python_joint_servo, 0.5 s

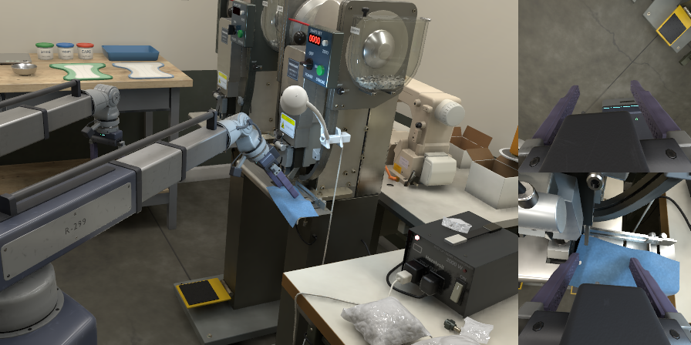R joints 7 135 165 -30 -63 44, 842 -372 878, 40 -50 -77, -70 -71 9, 79. L joints 0 180 163 0 -90 0, 793 170 822, 0 0 -100, 0 -100 0, 80. Torso joints 572. Camera -473 -715 1486, 88 28 -39, 34 -94 8
right.servo_j([0.119, 0.135, 0.165, -0.530, -1.093, 0.762])
right.gripper.move(0.079)
left.servo_j([0.000, 0.180, 0.163, 0.000, -1.571, 0.000])
left.gripper.move(0.080)
torso.move(0.572)

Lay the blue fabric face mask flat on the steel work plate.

right.servo_j([0.137, 0.131, 0.161, -0.502, -1.073, 0.753])
right.gripper.move(0.080)
